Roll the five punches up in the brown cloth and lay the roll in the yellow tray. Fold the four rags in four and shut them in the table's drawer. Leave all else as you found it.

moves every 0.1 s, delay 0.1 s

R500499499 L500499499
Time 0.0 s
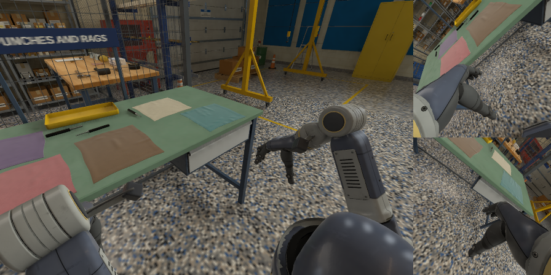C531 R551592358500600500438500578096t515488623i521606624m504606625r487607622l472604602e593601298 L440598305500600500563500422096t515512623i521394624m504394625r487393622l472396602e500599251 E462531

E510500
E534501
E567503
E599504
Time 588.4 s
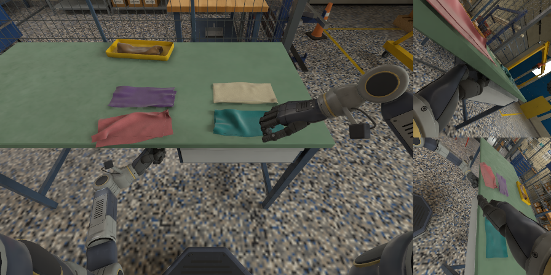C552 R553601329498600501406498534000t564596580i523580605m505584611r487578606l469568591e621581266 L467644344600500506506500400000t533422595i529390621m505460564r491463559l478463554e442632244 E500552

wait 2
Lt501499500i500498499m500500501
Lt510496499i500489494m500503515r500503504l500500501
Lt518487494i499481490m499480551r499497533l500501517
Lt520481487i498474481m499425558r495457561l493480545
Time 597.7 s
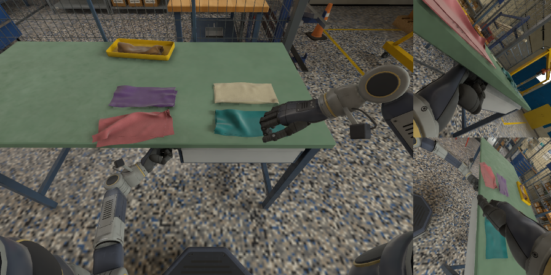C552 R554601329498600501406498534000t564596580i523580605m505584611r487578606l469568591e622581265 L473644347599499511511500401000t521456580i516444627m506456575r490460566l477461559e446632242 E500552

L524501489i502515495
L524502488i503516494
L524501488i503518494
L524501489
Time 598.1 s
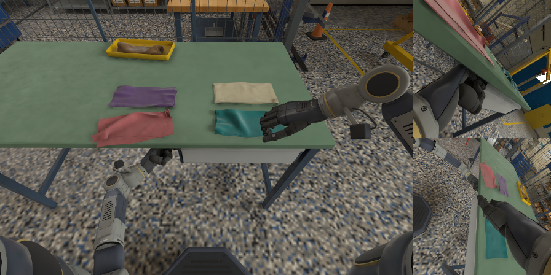C552 R554601329498600501406498534000t564596580i523580605m505584611r487578606l469568591e622581265 L473644346599499511511500401000t521456580i516444627m506456575r490460566l477461559e447632241 E500552

Li503517494
hold
Li503518493
L523501491
L513500496i502508497
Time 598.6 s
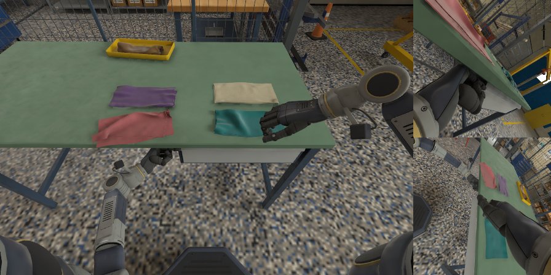C552 R554601328498600501406498534000t564596580i523580605m505584611r487578606l469568591e622581265 L478644344600499507507500400000t521456580i518459622m506457574r490460566l477461559e448632240 E500552

L497499503i499496502
L490500507i499494503
L486500508
L485500507i499495502m500498502
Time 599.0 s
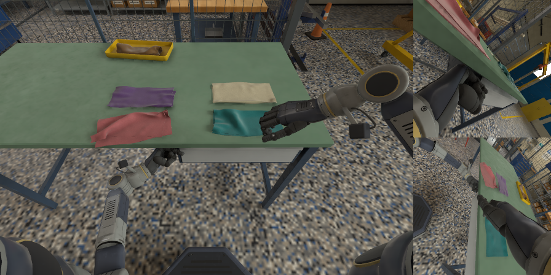C552 R553601329498600501406498534000t564596580i523580605m505584611r487578606l469568591e621581266 L475644346600500506506500400000t521456580i518456623m506457573r490460566l477461559e443632244 E500552

L486500503
L485499500
L486499496500499500500
L492500491500496500500
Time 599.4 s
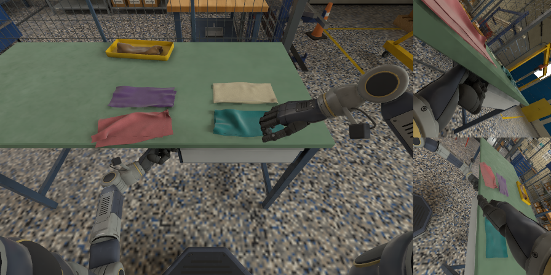C552 R553601329498600501406498534000t564596580i523580605m505584611r487578606l469568591e621581266 L468644346600500506506500400000t521456580i517453624m506456574r490460566l477461559e442632245 E500552

L500501486500493500500
L503502483500491500500
L503502483500491500500
L503502483500491500500
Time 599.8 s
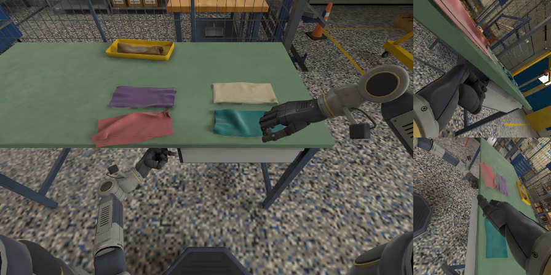C552 R553601329498600501406498534000t564596580i523580605m505584611r487578606l469568591e621581266 L469645341598500519519500402000t521456580i517453624m506456574r490460566l477461559e454631236 E500552

L503502484500492500500e533494485
L504502485501492500500e531492488
L503502486501493500500
L503502487500494500500
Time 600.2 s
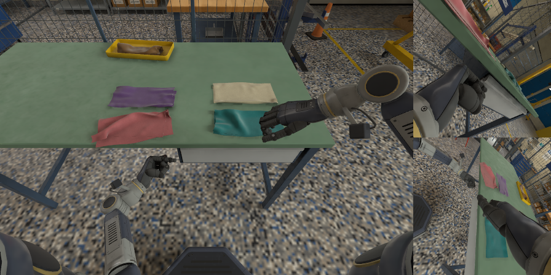C552 R553601329498600501406498534000t564596580i523580605m505584611r487578606l469568591e621581266 L470646335596500530530500404000t521456580i517453624m506456574r490460566l477461559e467628230 E500552

L502501490500495500500
L501501494
hold
hold
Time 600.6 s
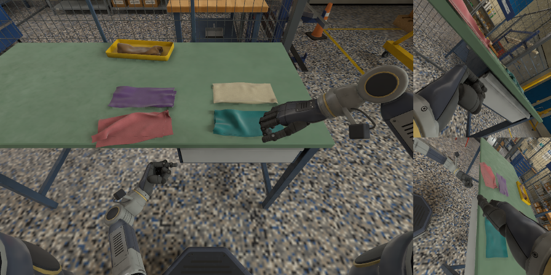C552 R553601329498600501406498534000t564596580i523580605m505584611r487578606l469568591e621581266 L471647332594501535535500406000t521456580i517453624m506456574r490460566l477461559e472626228 E500552

hold
L499499499i500499500
Lt507493504i498484504m500500505r500500501
Lt521478508i499451502m499489532r500499518l500501506
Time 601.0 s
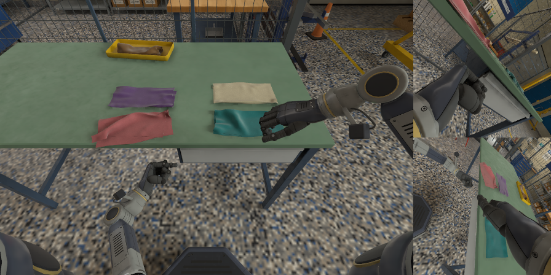C552 R553601329498600501406498534000t564596580i523580605m505584611r487578606l469568591e621581266 L471647332594500535535500406000t522455581i517451625m506456575r490460566l477461559e472627228 E500552

Lt530464506i501423488m497446551r497477546l497494528
Lt529457496i508424473m498403529r494426547l488459544
Lt516459483i507446469m500403494r493400513l479425524
Lt503473485i508474479r496421485l485428500
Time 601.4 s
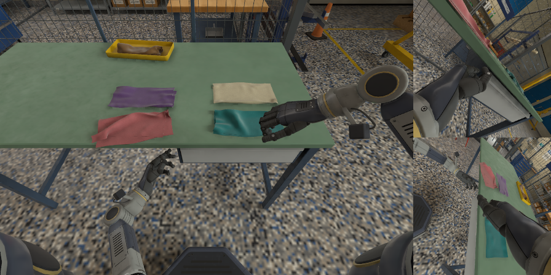C552 R553601329498600501406498534000t564596580i523580605m505584611r487578606l469568591e621581266 L471647332594500535535500406028t559409584i522366608m504367619r484393620l463425605e472627228 E500552

Lt500488489i505494494m501489492r500472487l494462489
Lt497499500i504503503m500507506r500497497l499488492
Lt497508510i503510509m500556521r501524514l500505504
Lt491515517i503520516m500597494r504576508l508540513
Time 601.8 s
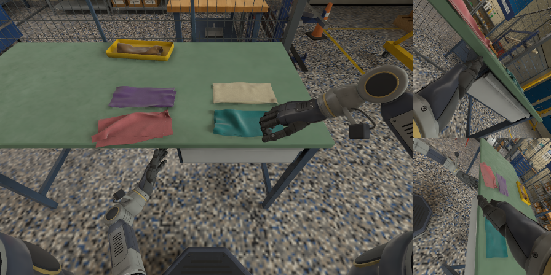C552 R553601329498600501406498534000t564596580i523580605m505584611r487578606l469568591e621581266 L471647332594500535535500406011t555401581i528365606m504385625r484376613l458388595e472627228 E500552

Lt482520517i502520514m501594454r507597470l518574492
Lt478516511i501515509m504551439r506570444l518568460
Lt485510506i500513506m502511460r503526451l518533451
Lt493504501m499501490
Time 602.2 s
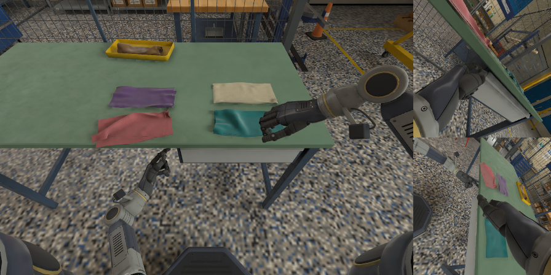C552 R553601329498600501406498534000t564596580i523580605m505584611r487578606l469568591e621581266 L471647332594500535535500406000t534419595i529385619m506460568r490463567l479463565e472627228 E500552

Lt499501498m500500496r500500495l499500490
Lt500502499r500499495l500500497
L501500500500498500500m500499497
L504500500500496500500r500499497
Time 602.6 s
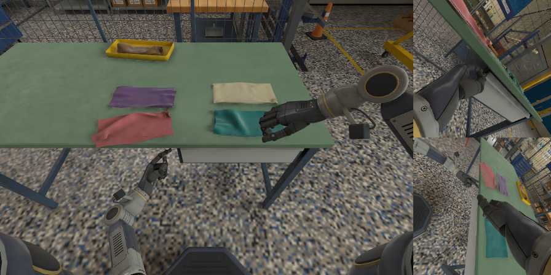C552 R553601329498600501406498534000t564596580i523580605m505584611r487578606l469568591e621581266 L471647332593500536536500407000t533421594i529390621m506460564r490463560l478463555e472626228 E500552

L506500501500494499500
L506500501500493499500
L506500501500492500500
L506500501500491500500
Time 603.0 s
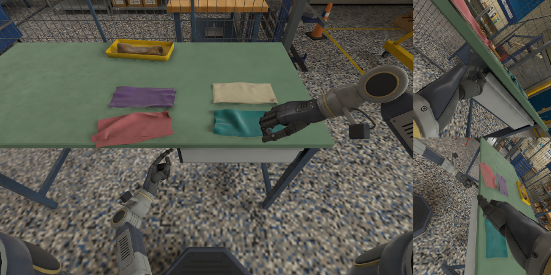C552 R553601329498600501406498534000t564596580i523580605m505584611r487578606l469568591e621581266 L474647334589500545545500411000t533422594i529390621m506460564r490462559l478463554e478624225 E500552

L507500501500492500500
L507500501500492500500
L507500501500492500500
L507500501500492500500
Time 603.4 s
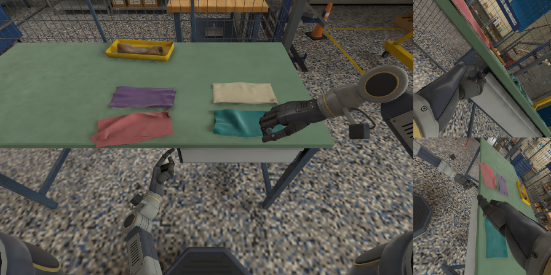C552 R553601329498600501406498534000t564596580i523580605m505584611r487578606l469568591e621581266 L477647335583500556556500417000t533422594i529390621m506460564r490462559l478463554e485619224 E500552

L506500501500493500500
L504500500501495500500
L502500500
L500500500500499500500
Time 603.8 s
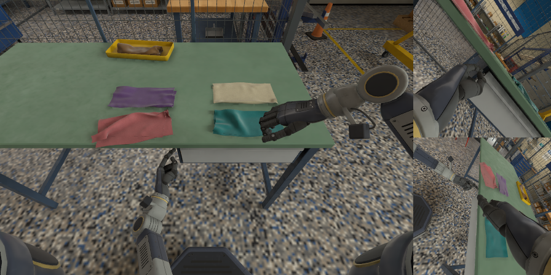C552 R553601329498600501406498534000t564596580i523580605m505584611r487578606l469568591e621581266 L479647336579500562562500421000t533422594i529390621m506460564r490462559l478463554e489617224 E500552

hold
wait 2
L500499500
L501500501
L502500501
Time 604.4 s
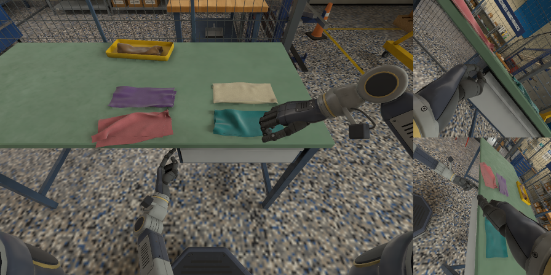C552 R553601329498600501406498534000t564596580i523580605m505584611r487578606l469568591e621581266 L479647336578500562562500422000t533422594i529390621m506460564r490462559l478463554e489616224 E500552

L502500502
L502500503
L502500503
L502500502
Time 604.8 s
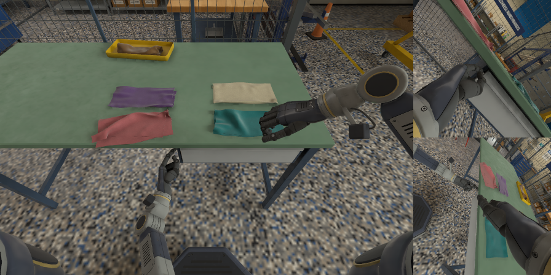C552 R553601329498600501406498534000t564596580i523580605m505584611r487578606l469568591e621581266 L480648337578500562562500422000t533422594i529390621m506460564r490462559l478463554e489617224 E500552

L502500502
L503500502
L503499502
L502499501
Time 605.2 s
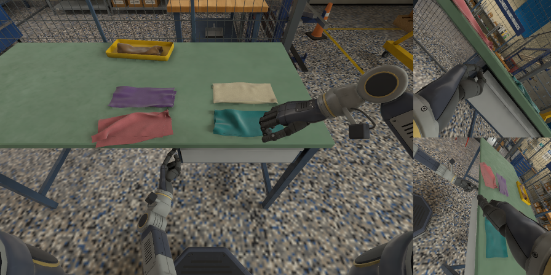C552 R553601329498600501406498534000t564596580i523580605m505584611r487578606l469568591e621581266 L482648339578500562562500422000t533422594i529390621m506460564r490462559l478463554e489617225 E500552

L501499501
L501500501i500499500
hold
hold
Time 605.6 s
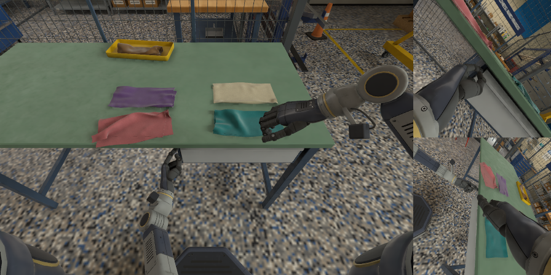C552 R553601329498600501406498534000t564596580i523580605m505584611r487578606l469568591e621581266 L482648339578500563563500422000t533422594i529391622m506460564r490462559l478463554e490617225 E500552

hold
L501500500i499498499
L502499500500502500500
L503499499500503500500
L503500499500503500500i500498499
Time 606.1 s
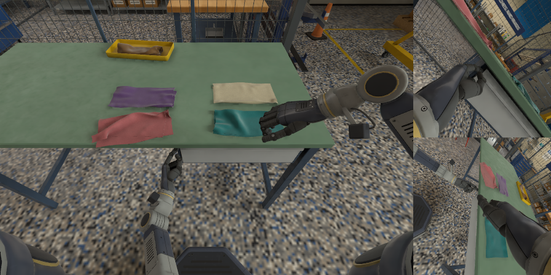C552 R553601329498600501406498534000t564596580i523580605m505584611r487578606l469568591e621581266 L483648339578500562562500422000t533422594i528390621m506460564r490462559l478463554e490617225 E500552

L504500499500503500500
L505500499500503500500
L505500498500503500500
L506500498500504500500i500502501
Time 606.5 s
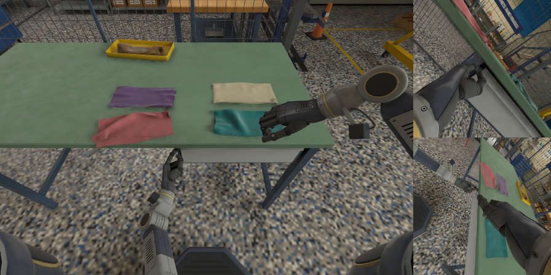C552 R553601329498600501406498534000t564596580i523580605m505584611r487578606l469568591e621581266 L484648338580500561561501420000t533422594i529387620m506460564r490462559l478463554e489617224 E500552

L506499498500504500500
L507499498500504500500
L508499498500504500500
L508499498500504500500i499510504
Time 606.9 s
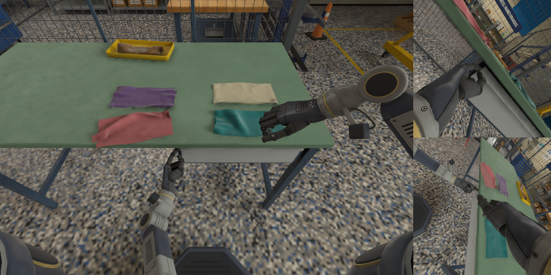C552 R553601329498600501406498534000t564596580i523580605m505584611r487578606l469568591e621581266 L485648338581500559559500419000t533422594i529382618m506460564r490462559l478463554e489617224 E500552

L508499498500504500500
L509499498500505500500i499513506
Li499515506
Li499517507
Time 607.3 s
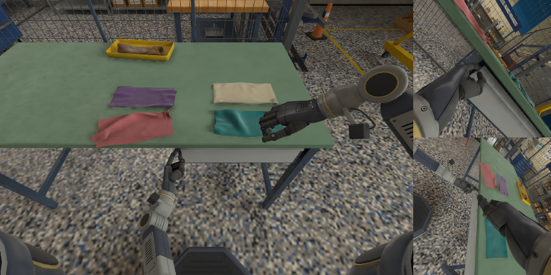C552 R553601329498600501406498534000t564596580i523580605m505584611r487578606l469568591e621581266 L486648337582500558558499418000t533422594i530381617m506460564r490462559l478463554e489617223 E500552

hold
Li498519508
Li498520508
L510499498i498521508e501501503
L511499498501505501500i498521508e503500504
L513499497500506501500i498523508e499501502
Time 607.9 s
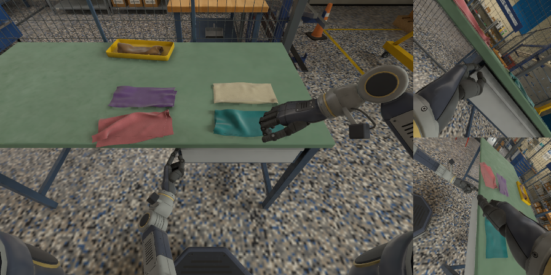C552 R553601329498600501406498534000t564596580i523580605m505584611r487578606l469568591e621581266 L485648337582500558558500418000t533422594i530381618m506460564r490462559l478463554e490617224 E500552

L515499496500507500500i498524508
L516499496i498525508
L517499496501507501500i497527509
L517499496501508501500i497530509
